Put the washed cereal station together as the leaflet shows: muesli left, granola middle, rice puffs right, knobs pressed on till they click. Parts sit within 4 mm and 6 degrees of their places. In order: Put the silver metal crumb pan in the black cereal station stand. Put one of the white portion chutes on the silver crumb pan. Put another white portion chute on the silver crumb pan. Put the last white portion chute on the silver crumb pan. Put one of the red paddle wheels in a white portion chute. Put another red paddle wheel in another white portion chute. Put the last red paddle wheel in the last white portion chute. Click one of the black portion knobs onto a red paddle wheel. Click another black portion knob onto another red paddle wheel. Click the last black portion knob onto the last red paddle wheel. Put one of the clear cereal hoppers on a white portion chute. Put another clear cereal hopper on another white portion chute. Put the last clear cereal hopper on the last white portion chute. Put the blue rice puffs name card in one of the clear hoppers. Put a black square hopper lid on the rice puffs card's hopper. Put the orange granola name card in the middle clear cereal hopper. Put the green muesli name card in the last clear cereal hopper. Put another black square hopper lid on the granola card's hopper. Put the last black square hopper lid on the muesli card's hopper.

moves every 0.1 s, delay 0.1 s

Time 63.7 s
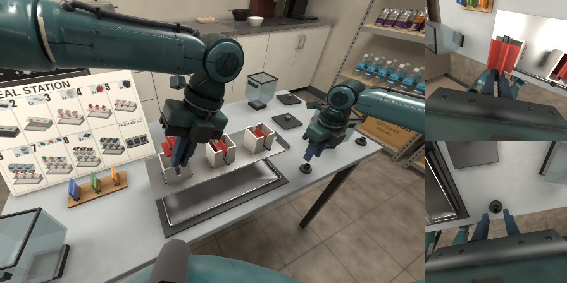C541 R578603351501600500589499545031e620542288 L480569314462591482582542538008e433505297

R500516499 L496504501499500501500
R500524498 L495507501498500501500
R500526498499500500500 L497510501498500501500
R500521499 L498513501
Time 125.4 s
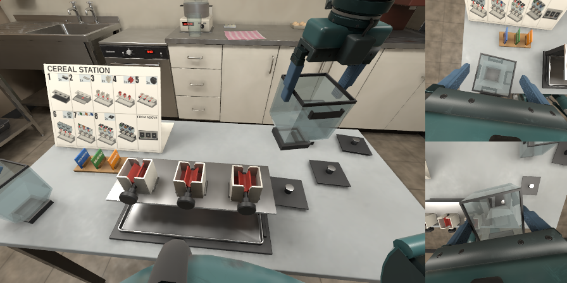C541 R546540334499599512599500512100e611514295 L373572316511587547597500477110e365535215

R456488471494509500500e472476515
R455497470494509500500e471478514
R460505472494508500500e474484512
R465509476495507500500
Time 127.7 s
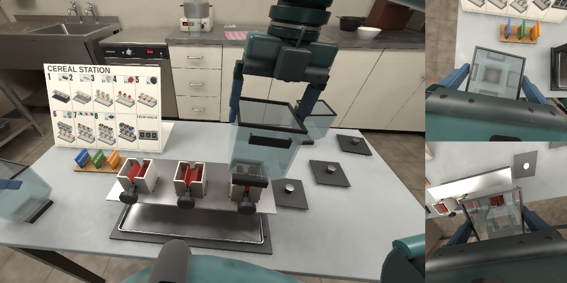C541 R521544316491599492599508492100e598507305 L373586316513587547597499476107e365536215

R493507495505500493500 L500500500
R493507495505501493500
R496504496504501495500 L499500500500500500495
hold
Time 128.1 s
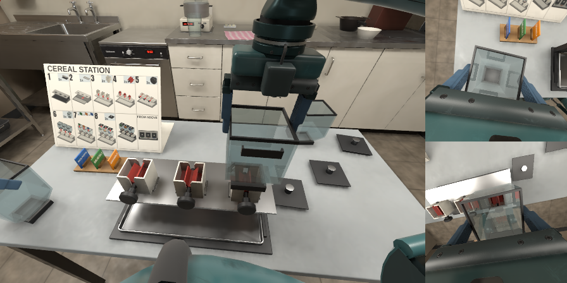C541 R518547314500600499600500492100e592504307 L374586316513587547597499476100e365536215

R500500500 L500500500
hold
R500501500500500500510
R500500500500500500508 L500496500
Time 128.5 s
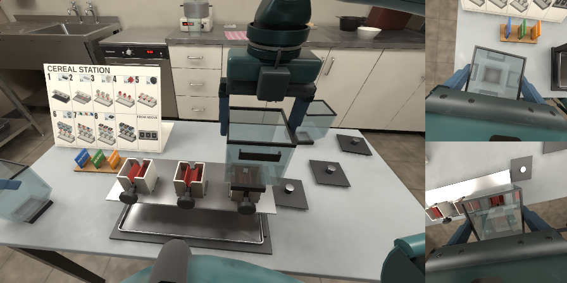C541 R518547313502600500600499492100e591503307 L373586316513587547597499476100e365536215

R500499500 L502490501
R500498500 L507480503
R500498500 L515472505501499500500
R500496500 L526464509
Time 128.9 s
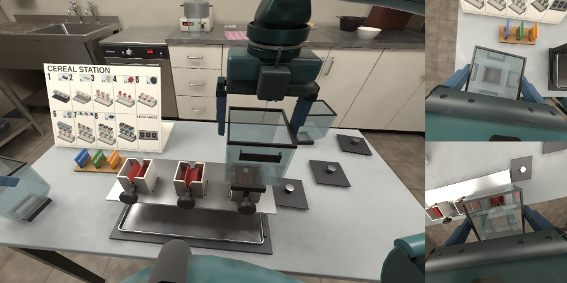C541 R518547313502600500600498492108e592503307 L375582317513587547597499476100e365536215

R500493500 L536459513500498500500
R501486501 L545456517500498500500
R503479503500501500500 L551456519500498500500
R510477510500505498500e501490493 L553457519500498500500e503490549
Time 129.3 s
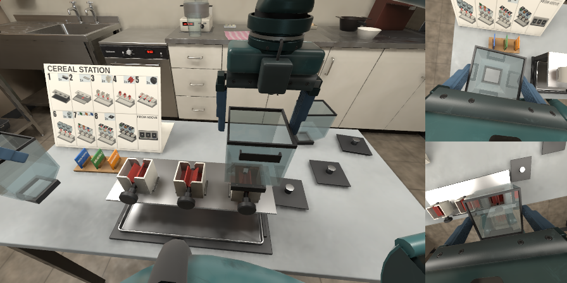C541 R518544314502600500600498492108e591502306 L389566322511587548598499479100e364536224

R518479519500510497500 L553457520500498499500
R528486530501515495500e508493490 L553457520501498499500
R536492539502519493500e509491488 L554459519501498499500
R541497545502522492500e507485485 L555463515501497500500
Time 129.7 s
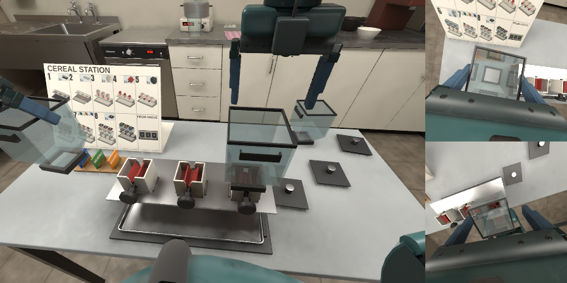C541 R525535321506600500597494478108e593499303 L411548330510587548598499482100e367530247

R545499548503523492500e503485486 L557469509500497500500
R546501549504523491500e500493494 L560480501500498500500
R546504549505524491500e498501502 L563490495500498499500
R543511547506524491500e497505507 L565499489500498499500
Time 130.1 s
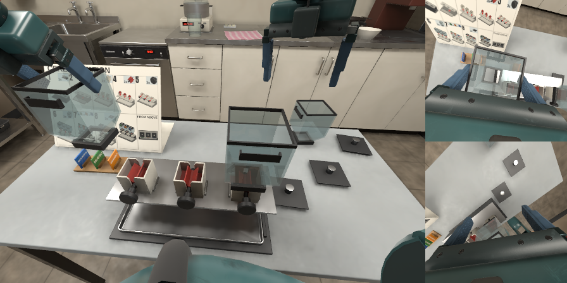C541 R543534341518598500584485448108e595494298 L435535334507587548599500486100e377521267

R543518546507524491500e496507509 L568504484500498500500
R541526544507523491500 L568507482500498500500
R540533542508523491500 L567506483500498499500
R538537541509523491500 L560506485500498499500
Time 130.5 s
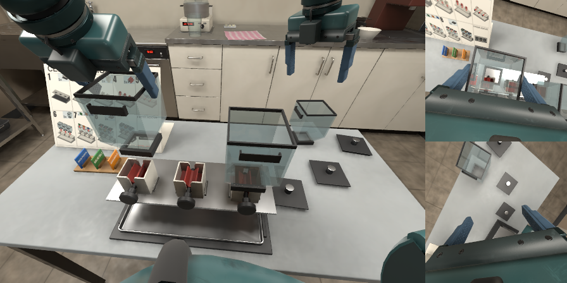C541 R561541360530595500559482421108e593497302 L463536328505587549599500489100e392513281

R539538541509523491500 L552505487
R538538541510522491500 L537503490500499500500
R537537540510521491500 L523502494
R534534536510519492500 L510500497
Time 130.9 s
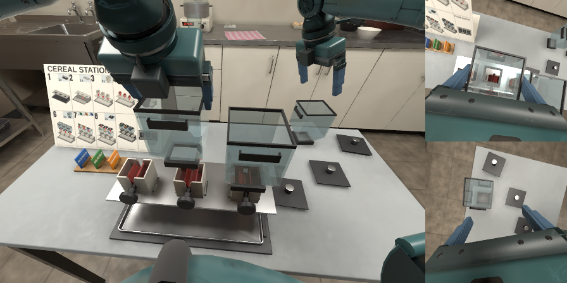C541 R578556376541591500528487405108e589505309 L485538322504587549600500492100e409508291

R529529531510516493500e484527519
R521522523508511494500e488523513
R512515515505507496500
R505507507
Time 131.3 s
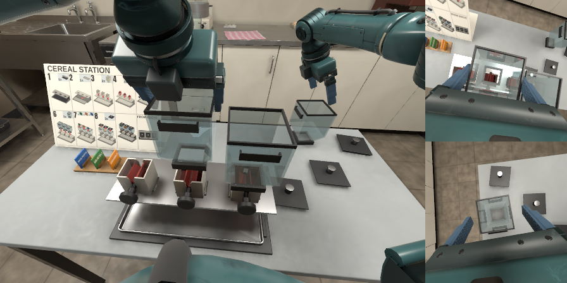C541 R590567389550586500504498400108e582516316 L487538321504587549600500492100e412508292

R501503503 L500500500
hold
hold
R500500500
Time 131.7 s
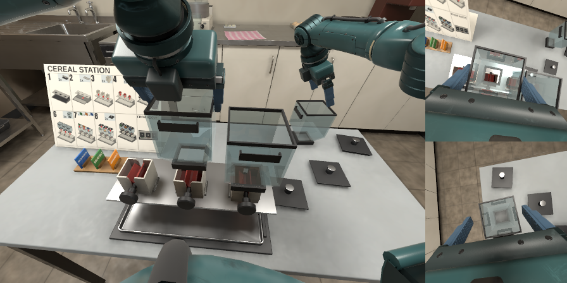C541 R592569391552586500501500400108e581518318 L487539322504587549600500492100e412508292

hold
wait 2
R500507499 L496501499497500497500
R501515498 L492504498494499495500
R501522498 L489508498493499494500
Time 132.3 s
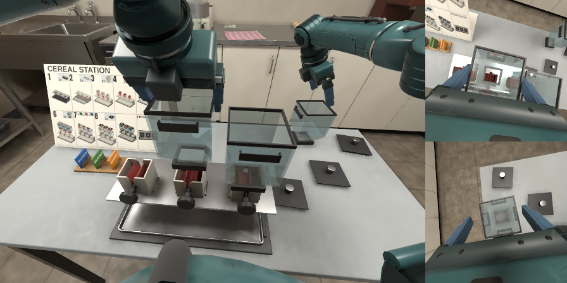C541 R591570391552586501501500400108e581518318 L487539321505588548600498492100e411508292

R501525498 L490510499494500495500e484511496
R501524499500500501500 L494509499496500497500e490507497
R501521500 L498507498e496503499
R500516500 L503505497
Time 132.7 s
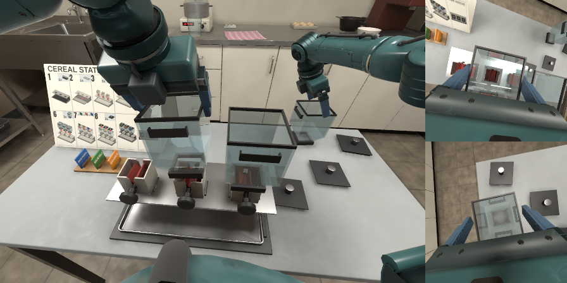C541 R592580390552586500501500400108e583522318 L483543321511591540599491493100e405513291

R500511500500500500487 L504504496
R500505500 L504505495502500502500
L505505494505500504500
L506506493507500506500
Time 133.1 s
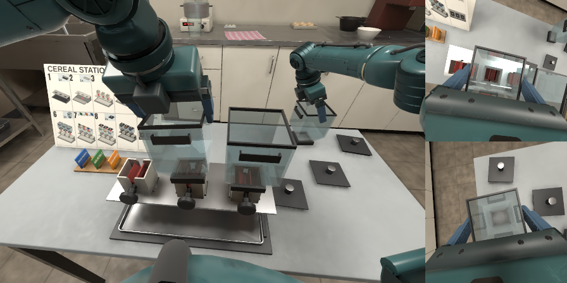C541 R592585390551586500501500400100e583524318 L484545319510591541599492493100e406513291

L506506493507500506500
L504503496
L502501499501500501500
L500500500
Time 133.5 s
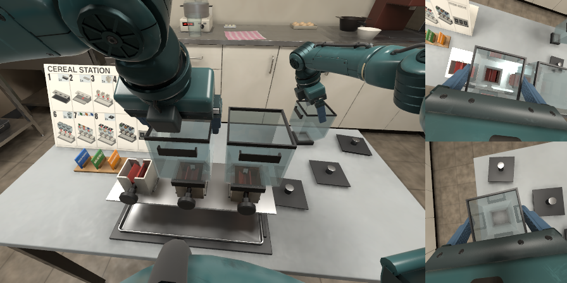C541 R592585390551586501501500400100e583524318 L487547317504587549600500493100e410510292

hold
R500499500 L500501500500500500510
R500496500 L500500500500500500508
R499491500
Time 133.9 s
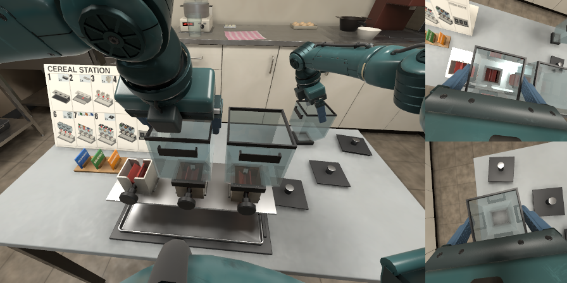C541 R592585390551586500501500400100e583524318 L487547317504587549600500493102e410510292

R495484499500499500500 L500498500
R489479497500497501500 L500498500
R479476494499494502500 L500496500
R469475491498490503500 L500493499
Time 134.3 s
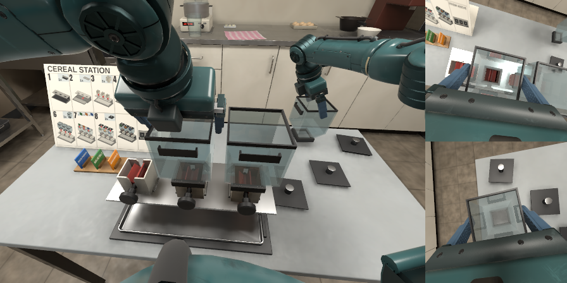C541 R590579390551586501503500400100e583521317 L487547317504587549600500493108e410510292

R456476487498486504500 L499485500
R448477485498484504500 L497478502
R442476483498482504500e496483496 L491474508
R438476482498481504500e491482497 L482475515499500500460
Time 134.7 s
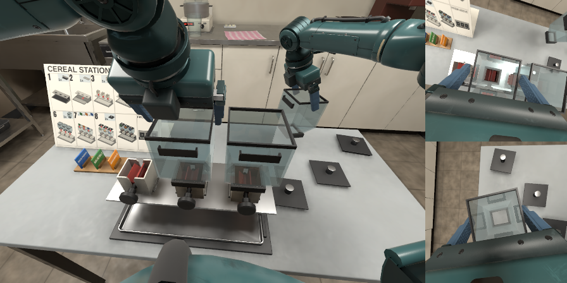C541 R573570385546589508522498402100e585515315 L486541317504587549600500493108e410508291

R437475481498480504500e488483498 L471480524499500500460
R436475481499480504500e485484500 L461486532498500500460
R437475482500480503500e481485501 L454491538498500500460
R438475482500480503500e477485501 L451493541498499500460
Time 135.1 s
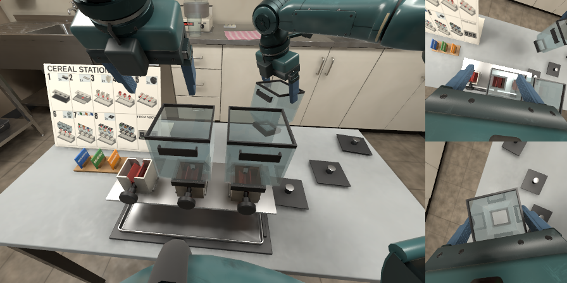C541 R547559377537591518549497413100e580507314 L475532327504588547600500492089e403508287

R437475482500479502500e474486501 L449494542498499501460
R437475482501480502500e471486501 L449496540498499501460
R438476481501480501500e468486500 L451503535499500501462
R437475481502479500500e465486498 L451513529499500500500
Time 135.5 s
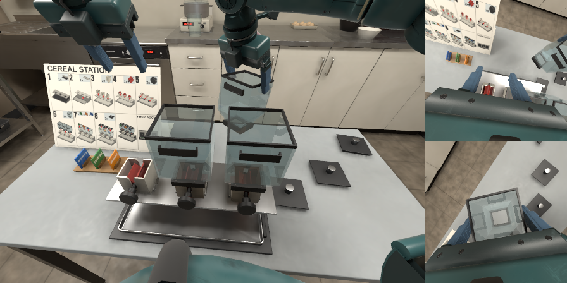C541 R520549370527592528572499431100e570501315 L454530344503590544600500493053e395512284

R437474482503479500500e462487497 L453527519498499500500
R437474482503480500500e460488495 L455537512498499501500
R437474482503480499500e458489492 L457546506498499501500
R438475482504480499500e456490490 L457549503
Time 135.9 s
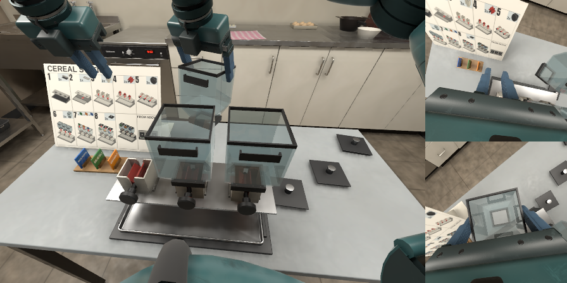C541 R494539362518591537589501455100e554496313 L435540353503591541600500494024e387520279

R441476482505481498500 L458551502498500500500
R446478483505483498500 L458551502497500501500
R457486482504487498500 L458551502e485520481
R468493480503490499500 L458550502498499500500e487519482
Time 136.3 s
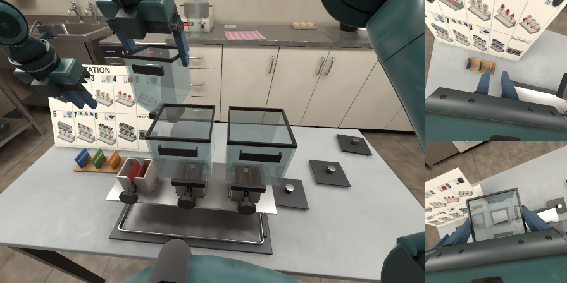C541 R469529354509588546598499481100e536493309 L417561354502593538600500494024e379531271

R479502471502493500500 L457551501498499500500e491518485
R487511464 L459549501498499500500e493516488
R493518457500499499500 L463544502498499501500
R496521454e500495496 L468538502
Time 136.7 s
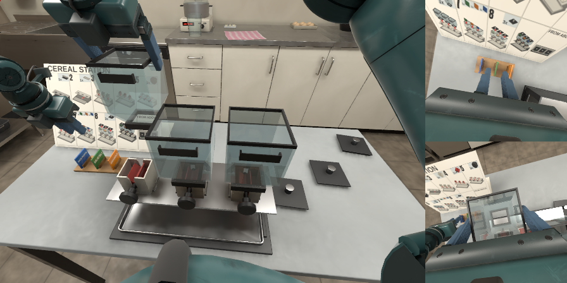C541 R459529343505586550600499492100e530491305 L399583355502594535600500495024e374539264

R498520458e499495496 L477528501499500500500
R499517465e498497497 L485517500
R499512476e497499498 L494507500
R499507486
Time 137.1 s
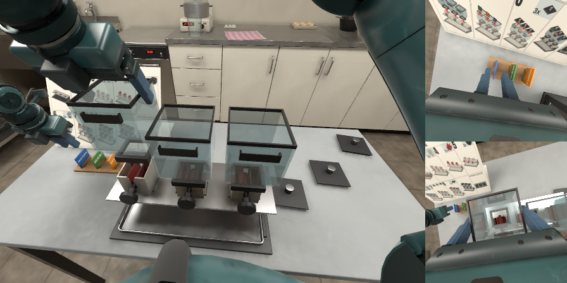C541 R457538325505586550600498492100e530489304 L388595356502594533600500495024e374543263

R499502494 L500500500
R500500498
hold
hold
